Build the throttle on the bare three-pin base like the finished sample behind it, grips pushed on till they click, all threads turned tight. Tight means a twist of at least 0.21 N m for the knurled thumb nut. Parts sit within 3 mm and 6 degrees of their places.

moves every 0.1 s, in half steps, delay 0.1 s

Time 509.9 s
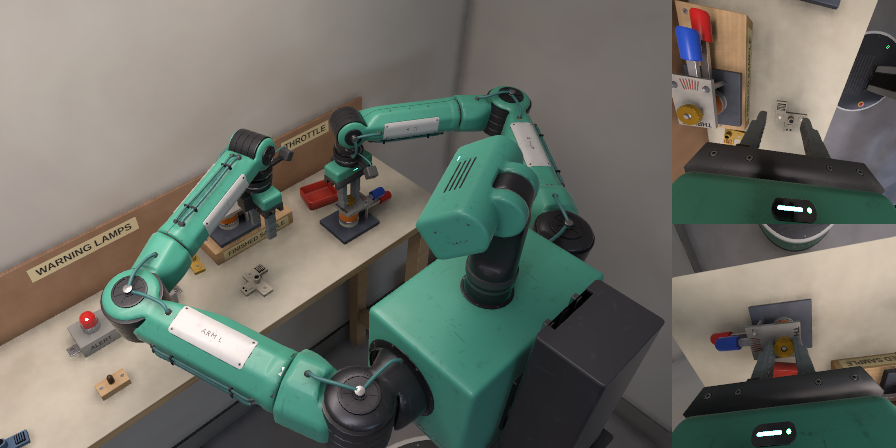C544 R503743521500600500419500441027e594694540 L455732487500600500563500423050e415694404

R501498498500620500500
R503498499500620500500e496492499
R503498499500618500500
R503498499500604500500
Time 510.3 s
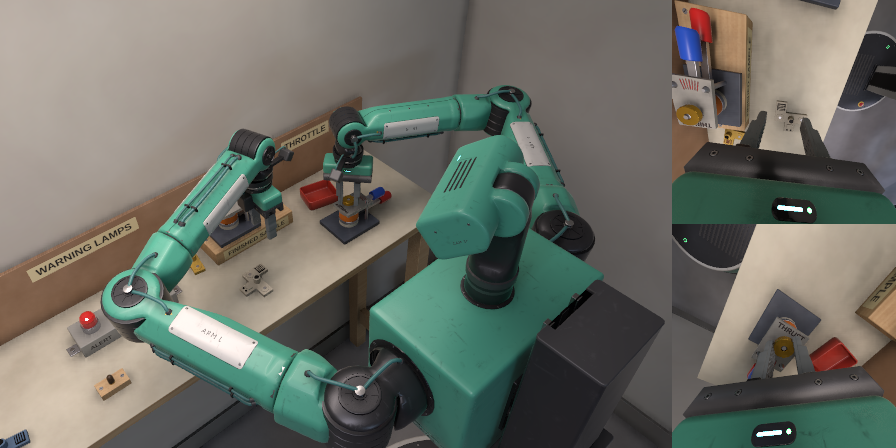C544 R503743521500600500403500525027e594693540 L455732487500600500563500423050e415694404

R503498499500584500500
R503498499500550500500
hold
hold
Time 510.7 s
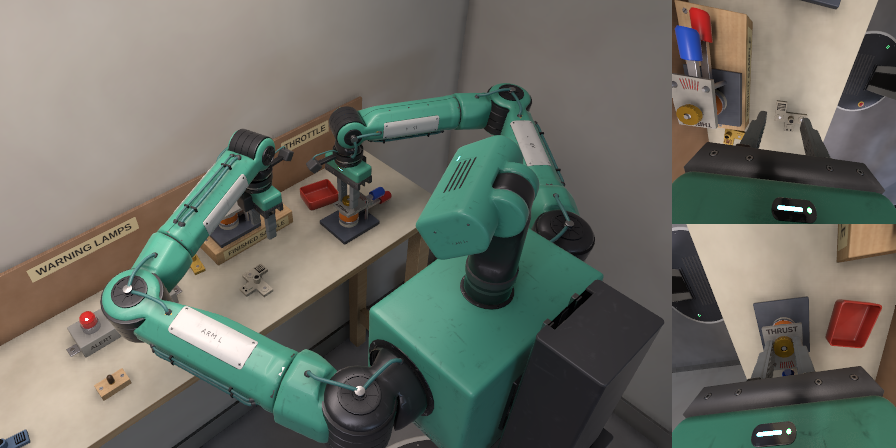C544 R503743521500600500435500576027e594692540 L455732487500600500563500423050e415694404

hold
R503498499500500500512
hold
hold
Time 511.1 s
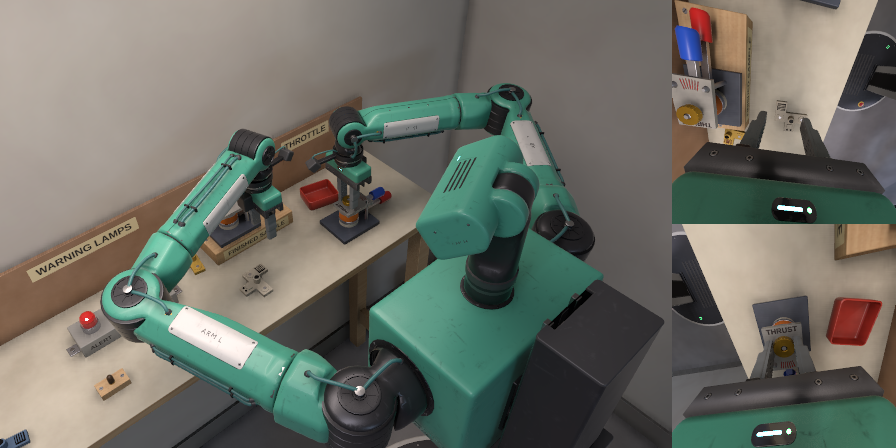C544 R503743521500600500436500577039e594692540 L455732487500600500563500423050e415694404

hold
R499500497500472500500
R501500498500424500500e494504500
R501498498500392500500
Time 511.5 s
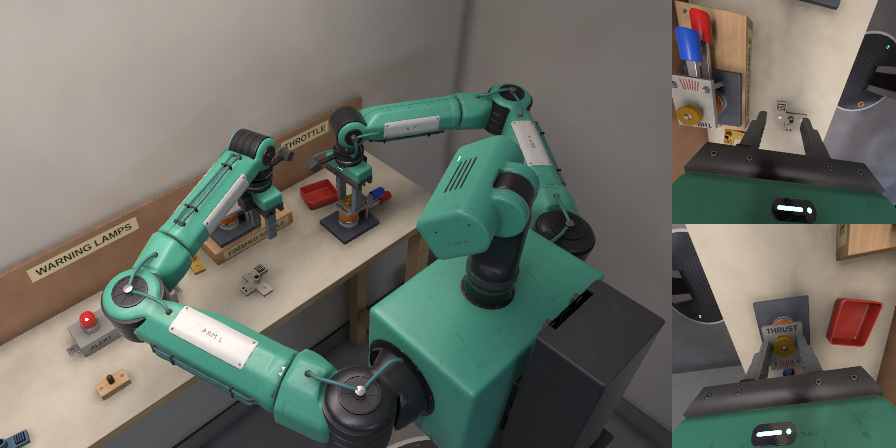C544 R503743521500600500430500572039e594692540 L455732487500600500563500423050e415694404

R501498498502382501500
R501498498502380501500
R501498498500380500500e500502500
R501498498500380500500 Le500498500
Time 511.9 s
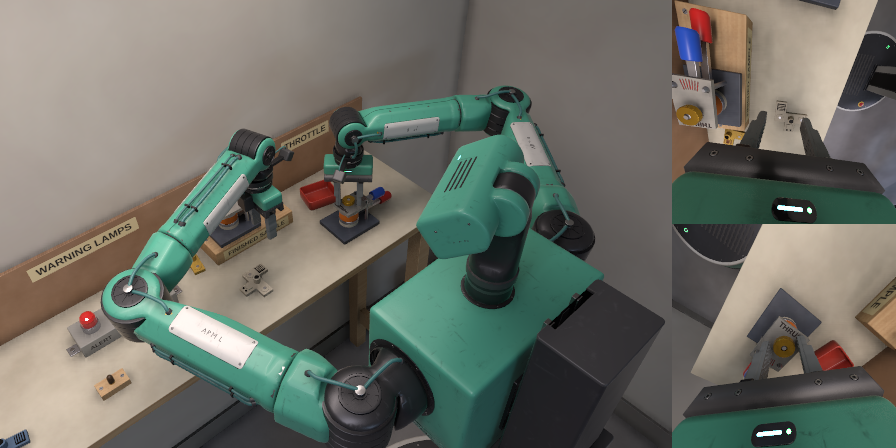C544 R503743522500600501400500495039e594694540 L455732487500600500563500423050e415694404

R501496498500380500500
R501496496500380500500
R501500496500380500500
R501500498500380500500
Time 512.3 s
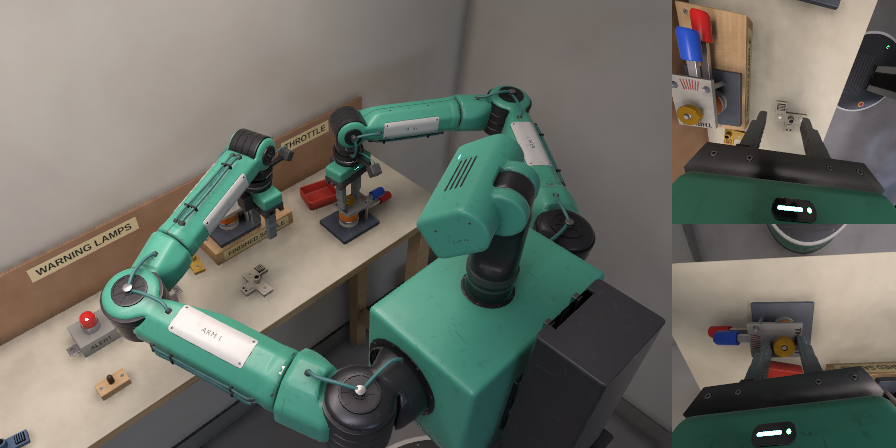C544 R503743521500600500442500419039e594694540 L455732487500600500563500423050e415694404

R501498498500380500500
R501498498500380500500
R501498498500380500500
R501498498500380500500e500500500
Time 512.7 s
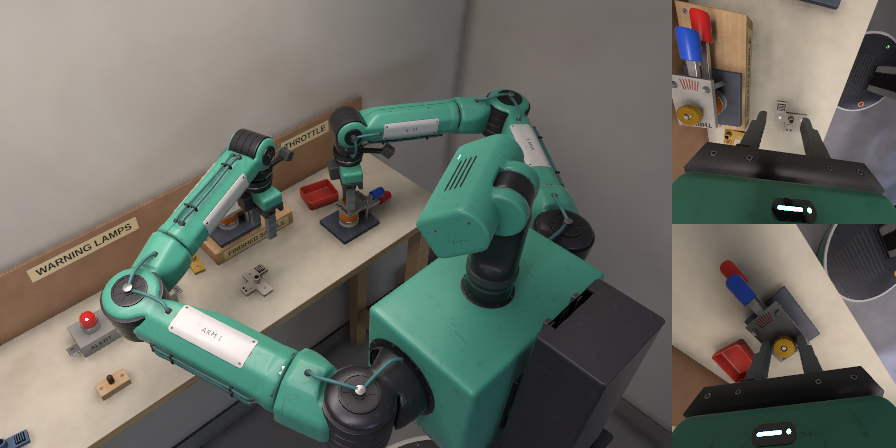C544 R503743521500600500527500404039e593696540 L455732487500600500563500423050e415694404

R501498498499380502500
R501498498500380500500
R501498498502380501500
R501498498502378501500
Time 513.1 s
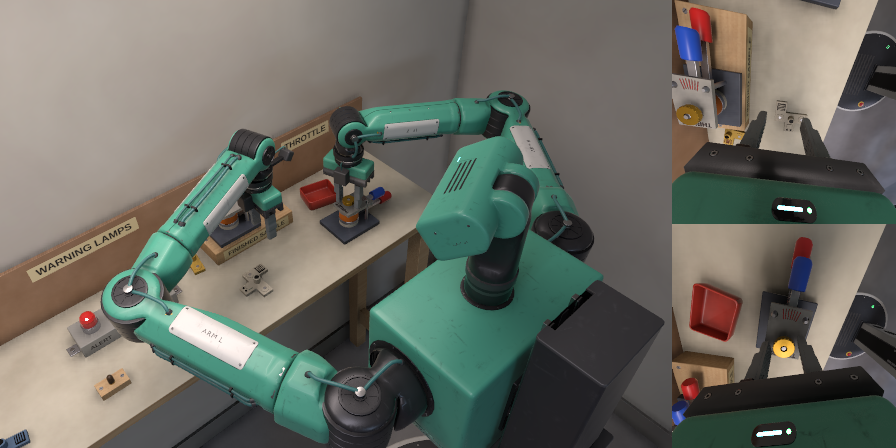C544 R503743522500600500592500461039e594697540 L455732487500600500563500423050e415694404

R501498498500380500500e500502500
R501498496500380500500 Le500498500
R501498498500380500500
R501498498500380500500
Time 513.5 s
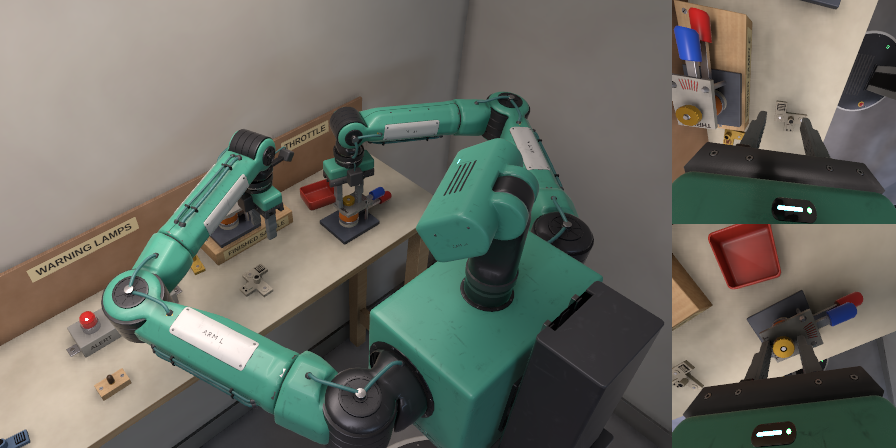C544 R503744521499600500588501548039e594697540 L455732487500600500563500423050e415694404

R501500498500380500500
R501498498502406501461
R501498498502454501500
hold
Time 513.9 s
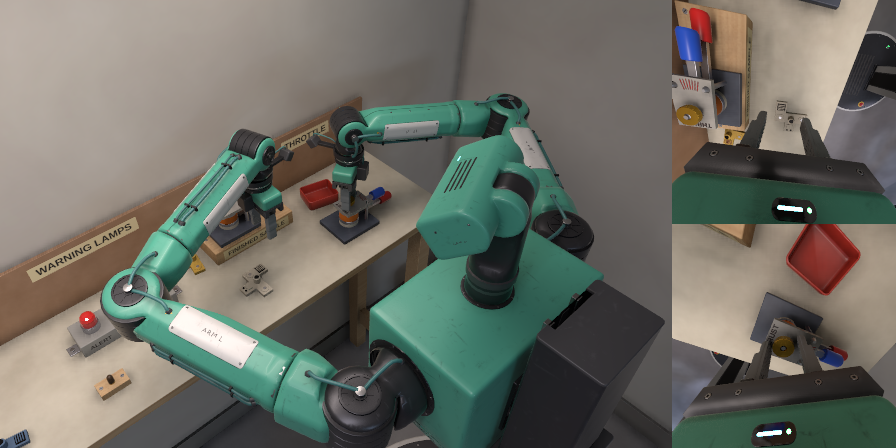C544 R503744522499600500524500597031e594699540 L455732487500600500563500423050e415694404

hold
R501498498500528500500
R501498498500576500500
R501498498500608500500
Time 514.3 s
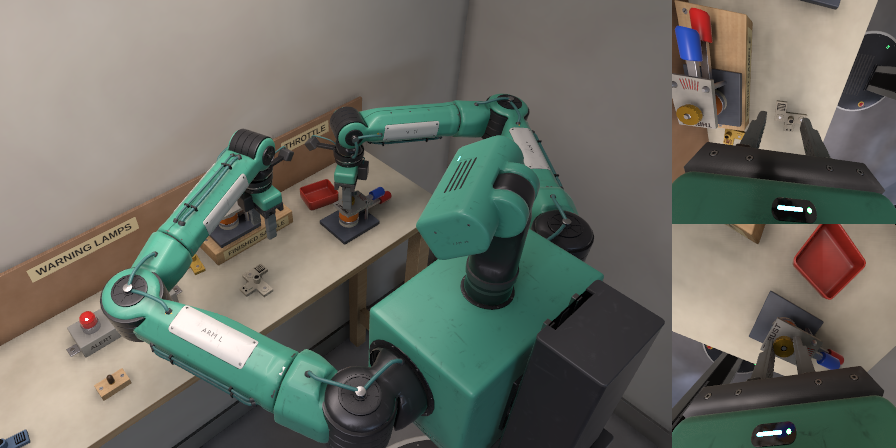C544 R503744521499600500526500597027e594699540 L455732487500600500563500423050e415694404

R501498498500618500500e500492500
R503498499498620499500
R503498499498620499500
R503498499500620500500
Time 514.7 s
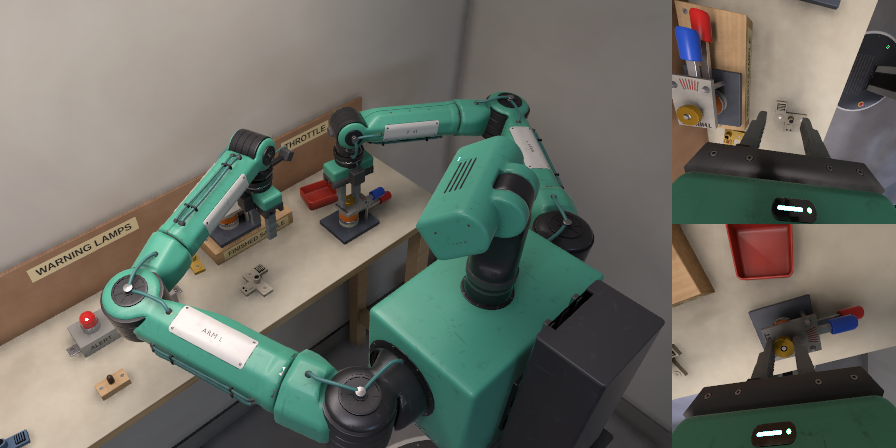C544 R503744521499600500590500544027e594698540 L455732487500600500563500423050e415694404

R503498499500622500500
R503498499500622500500
R503498499500620500500e500494500
R503498499500620500500
